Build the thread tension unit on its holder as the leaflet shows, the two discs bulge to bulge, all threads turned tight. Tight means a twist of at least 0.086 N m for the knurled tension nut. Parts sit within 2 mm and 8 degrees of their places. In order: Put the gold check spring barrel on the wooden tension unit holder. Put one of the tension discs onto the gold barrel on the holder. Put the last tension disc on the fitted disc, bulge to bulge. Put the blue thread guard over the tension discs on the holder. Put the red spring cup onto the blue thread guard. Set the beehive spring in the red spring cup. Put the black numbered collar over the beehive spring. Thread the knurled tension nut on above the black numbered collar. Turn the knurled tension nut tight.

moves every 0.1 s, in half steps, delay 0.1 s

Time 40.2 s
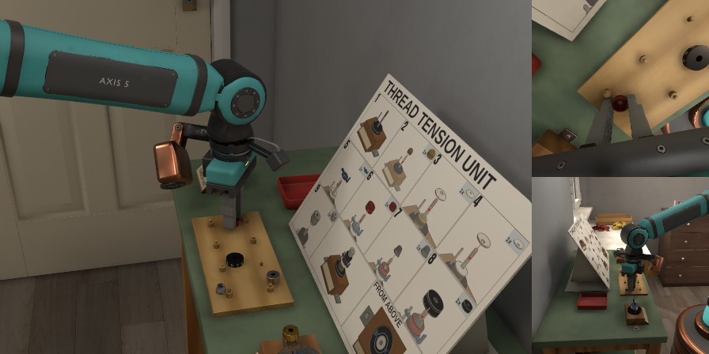C531 R487652469500600501471501404021

R498498498500500500496
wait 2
R498478498500504500500
R498458502500510500500
R496432516500522500500
R492420533500534500500
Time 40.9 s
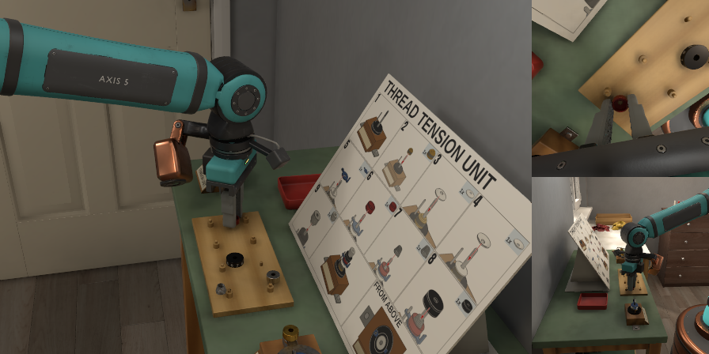C531 R487650469500600501470500405021

R487424561500542500500
R483434581500546500500
R481446596500548500500
R480454604502548500500
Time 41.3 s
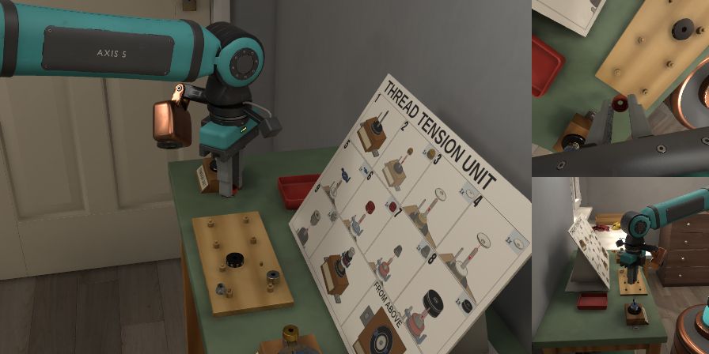C531 R486639477500600500451500413021

R480462608502548500500
R480470608502548500500
R480482604502550500500
R481494595502548500500
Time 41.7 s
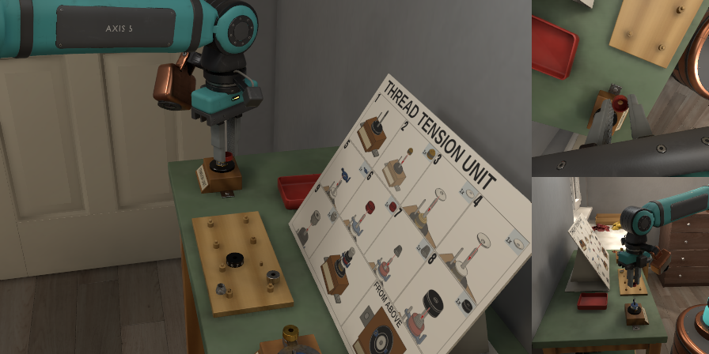C531 R483632496500600500427500431021

R483502577502544500500
R488506555500536500500
R492504533
R496502516500512500500
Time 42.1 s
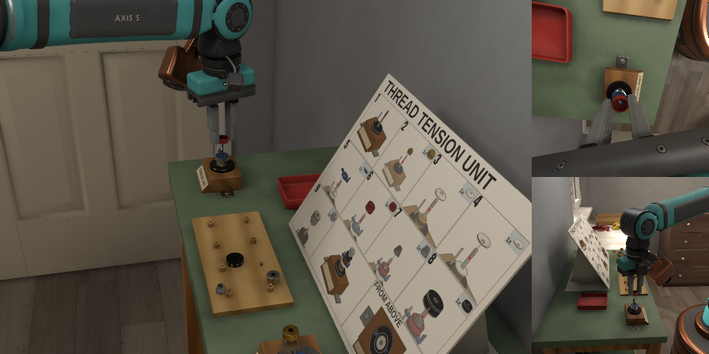C531 R481632508500600500414500448021

hold
hold
hold
hold
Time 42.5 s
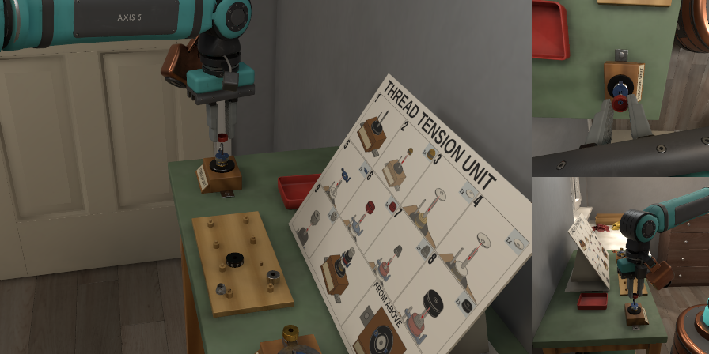C531 R480633510500600500412500453021

R496502498
R496506498
R496508498
R498510498
R498510498
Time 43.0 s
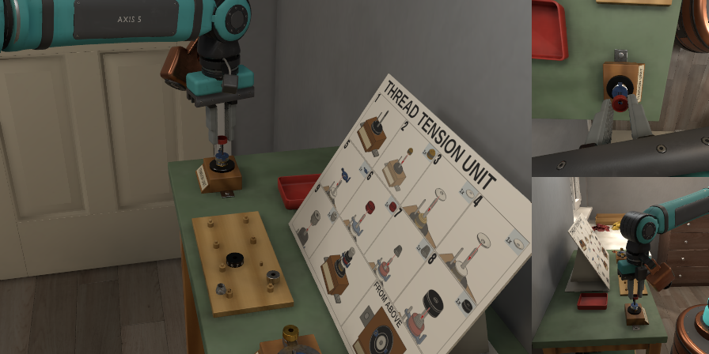C531 R480634510500600500412500453021

R498512498
R498514498
R498518498
R498522498
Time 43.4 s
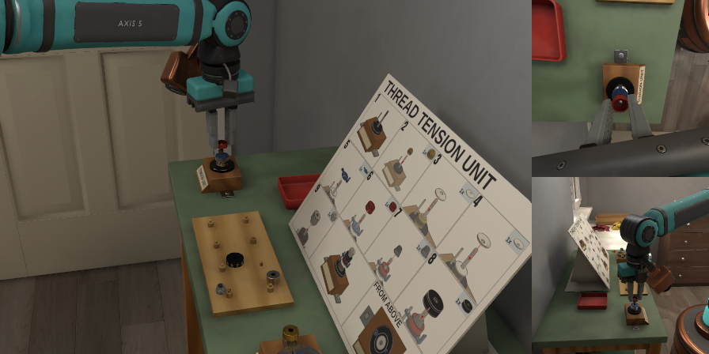C531 R480636510500600500412500453021

R498524498
R498520500
R498512500
hold
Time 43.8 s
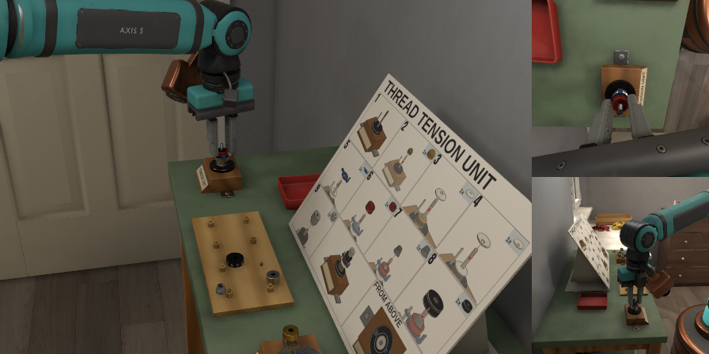C531 R480640510500600500412500453021

R498500498
hold
R498498498
hold
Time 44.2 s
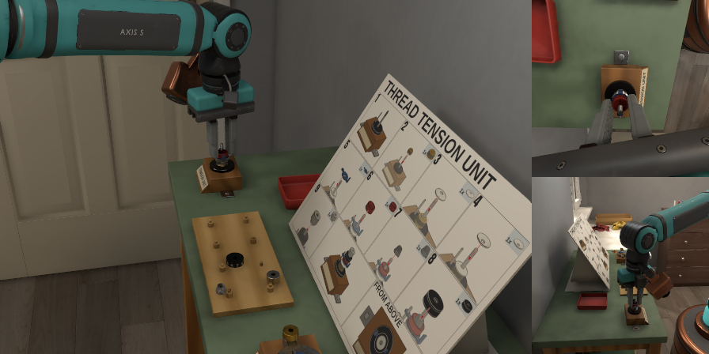C531 R480641510500600500412500453021

hold
R498498498500500500510
R498498498500500500506
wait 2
R498478498
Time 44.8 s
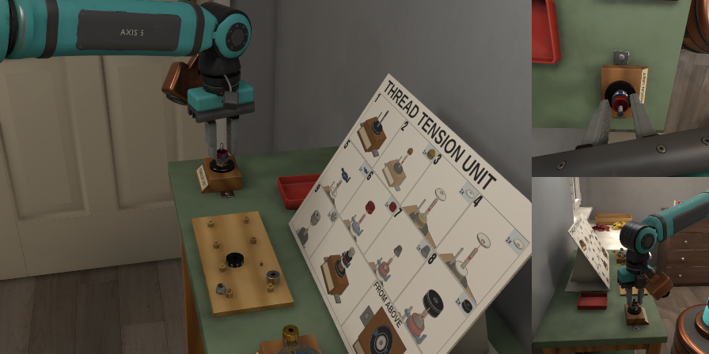C531 R480641510500600500412500453027

R498448498502498498500
R499430474502494498492
R501436434500490498500
R502462392500484500500
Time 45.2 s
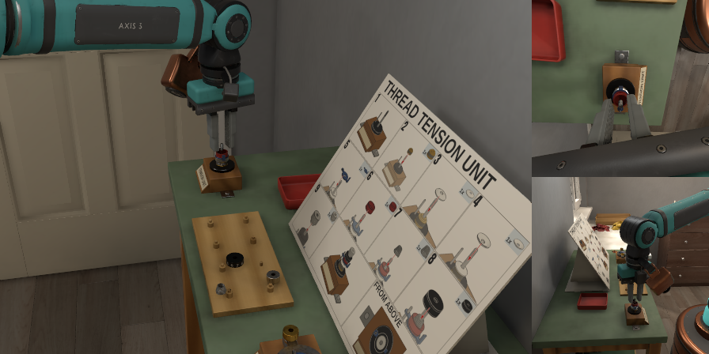C531 R480636509500600501412501452019

R505488366500482500500
R506506354500480500500
R507516350500480500500
R507520348498480500500
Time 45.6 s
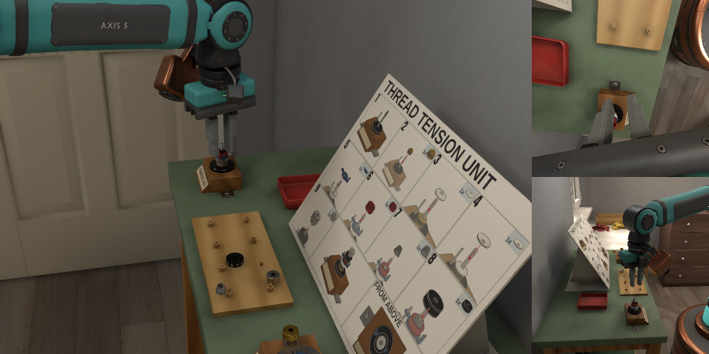C531 R481632491500600501417501444019

R505520348498480500500
R505520350498480500500
R505520350498480500500
R507522348498478500500
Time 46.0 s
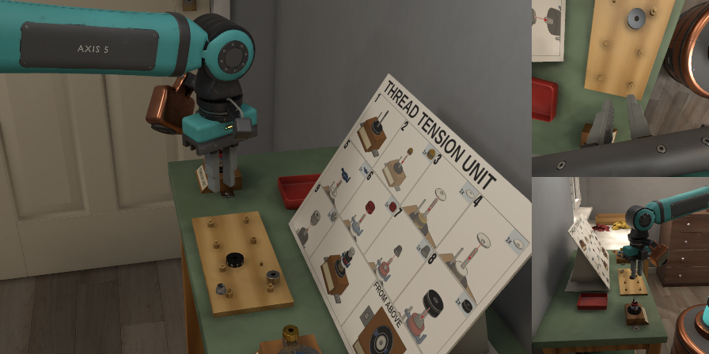C531 R483635467500600501424501435019

R507522348498478500500
R507522348498480500500
R507524352498480500500
R504534372498482500500
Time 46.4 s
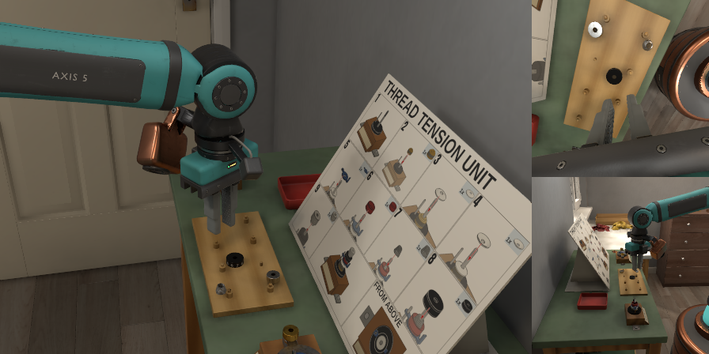C531 R484639444500600501432501427019

R502544408498484498500
R500544446498488500500
hold
R499514492498496500500
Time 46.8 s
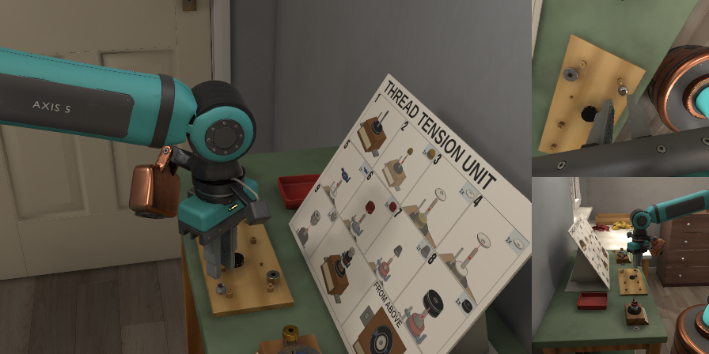C531 R485645427500600501439501421019

hold
hold
hold
R498506500
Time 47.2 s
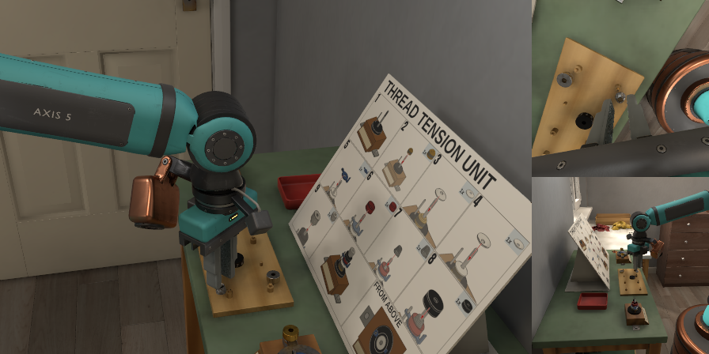C531 R485647426500600500440500420019

R498514500
R498518500
R498518500
R498512500
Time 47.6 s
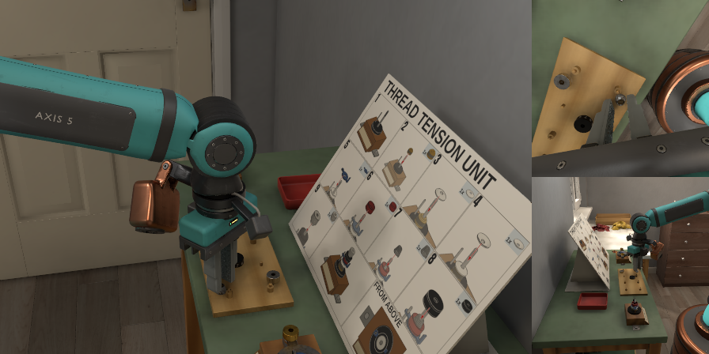C531 R485649426500600500440500420019

hold
hold
hold
R498498500500500500491
hold
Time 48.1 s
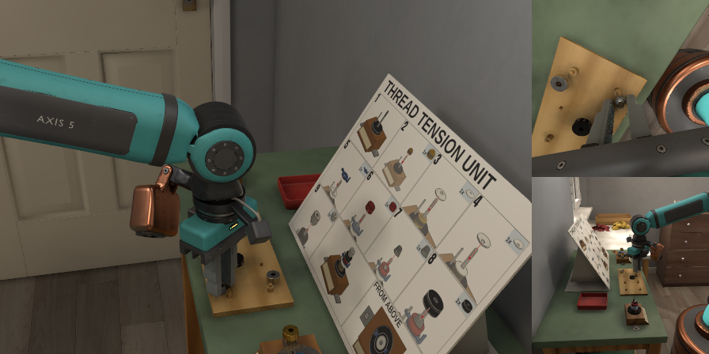C531 R485651426500600500440500420019

hold
R498498500502500500497
R498498500502500500497
R498498500500500500497
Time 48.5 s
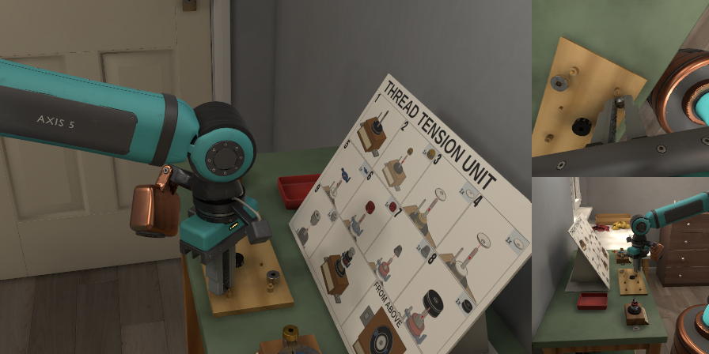C531 R485651426500600500440500420012

R498498500500500500497
R498498500500500500497
R498498500500500500497
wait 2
R498476500500504498500
R498454504500508498500
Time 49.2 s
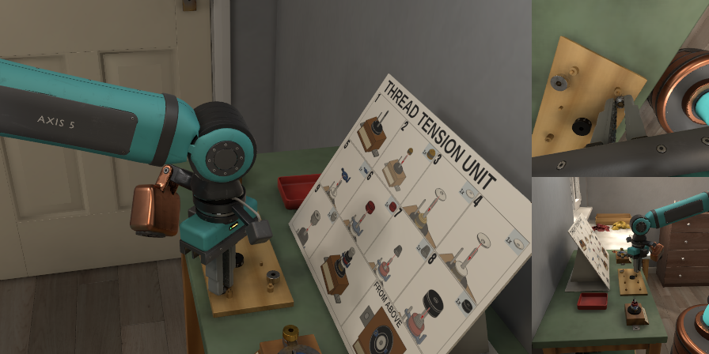C531 R485651426500600500440500420012

R497428530500516500500
R495420560500522500500
R493430598500528500500
R492448626500530500500
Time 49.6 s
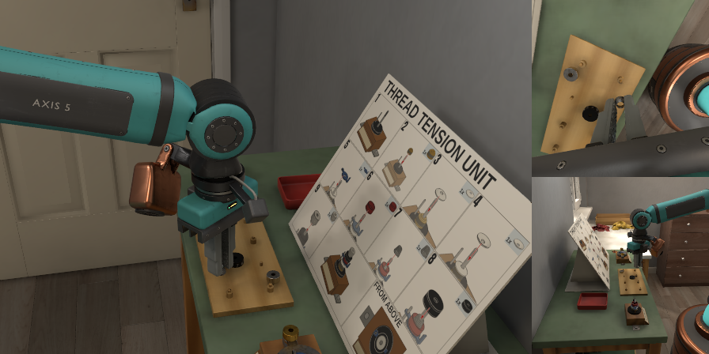C531 R485642430500600500435500424012

R490464642502532500500
R489472650502532500500
R489476652502532500500
R489478652502532500500
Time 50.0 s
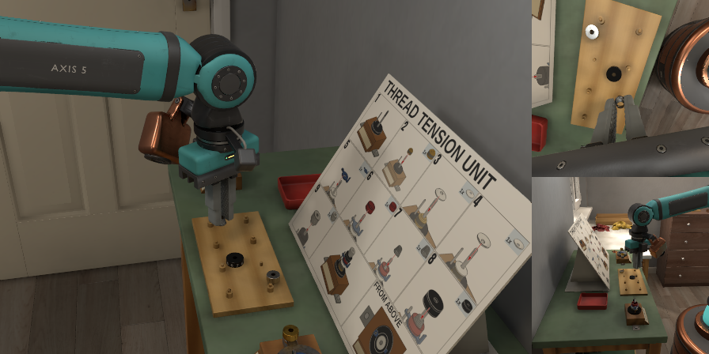C531 R484635450500600500423500436012

R489478652502532500500
R489478652502532500500
R489478652502532500500
R489480652502532500500
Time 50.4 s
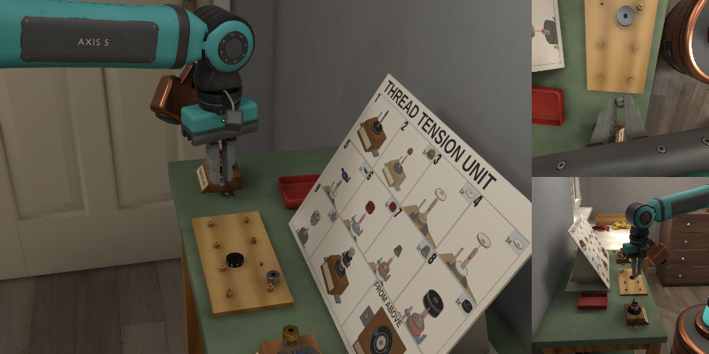C531 R482632474500600500413500451012

R489486648502532500500
R490496640502532500500
R491506618502528500500
R492510588502522500500
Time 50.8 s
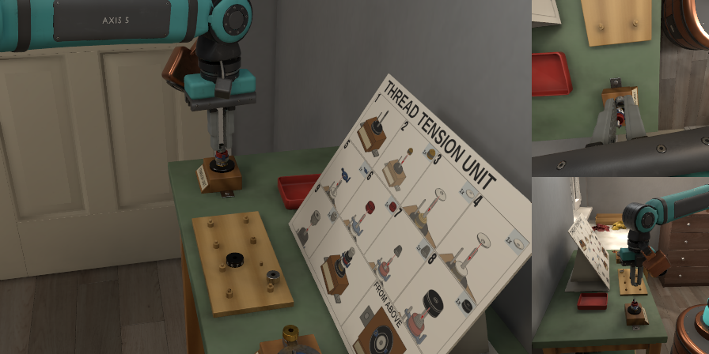C531 R481630498500600500406500467012

R494508552502514500500
hold
R497500508
hold
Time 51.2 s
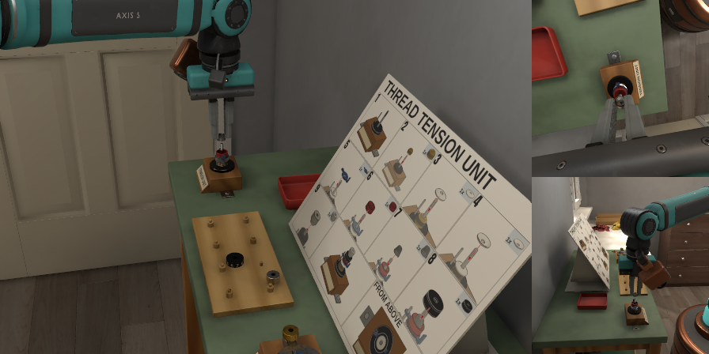C531 R480632509500600500403500477012

hold
hold
R498502498
R498506498
R498510498
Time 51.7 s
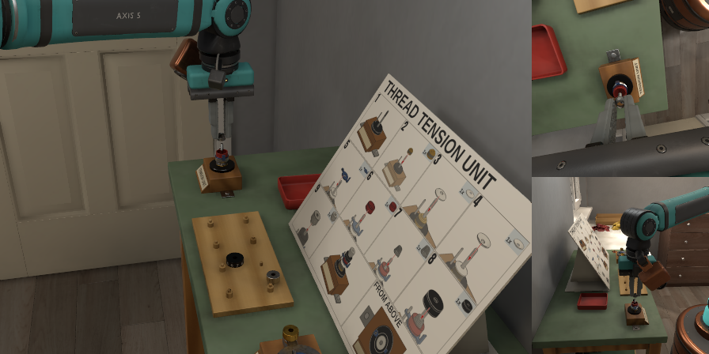C531 R480632510500600500403500477012

R498510498
R498510498
R498510498
R498514500
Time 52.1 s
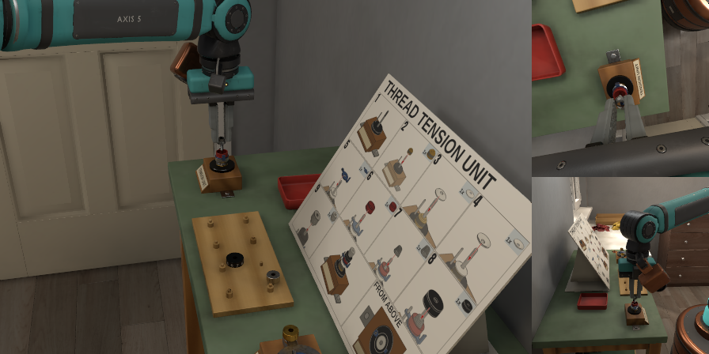C531 R480634509500600500403500477012

R498518500
R498520500
R498522498
R498518498
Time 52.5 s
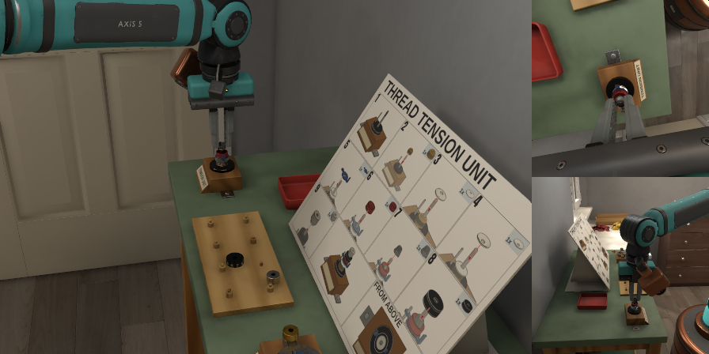C531 R480637510500600501403500477012

R498512498
hold
hold
hold
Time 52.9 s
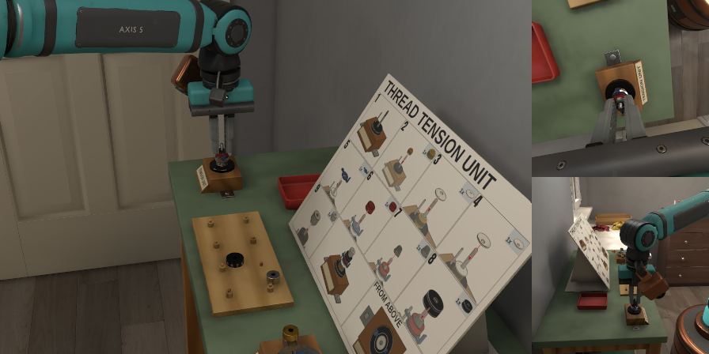C531 R480639510500600500403500477012

hold
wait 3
R498498498500502500505
hold
hold
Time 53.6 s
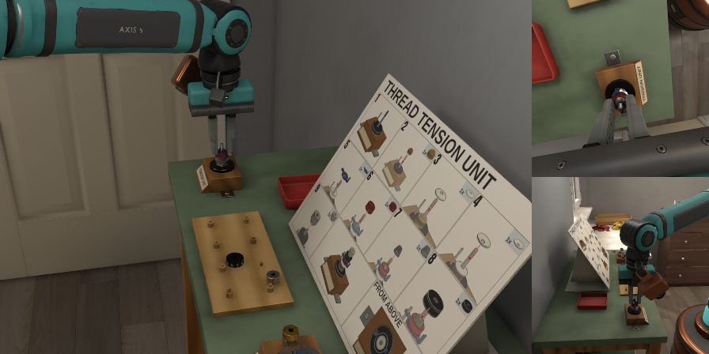C531 R480640510500600500403500477017

R498476498
R499448494500500498517
R502438466500502498500
R508450426500506500500
